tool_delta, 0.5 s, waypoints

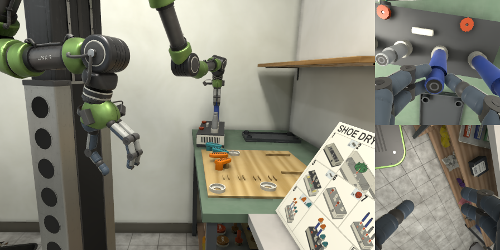R -149 205 546, 35 93 -12, 88 -37 -31, 60, tips 0 -39 145, 12 38 146, -12 38 146. L 173 188 1526, -1 100 -8, 9 8 99, 17, tips 0 18 145, 12 -16 146, -12 -16 146. Base. Camera 396, 0 21 98, 100 -1 0

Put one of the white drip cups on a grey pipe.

R500500500499500500501t500500500i500500500m500500500 L452462493500500500560t500533500i500467501m500467501 B500501500
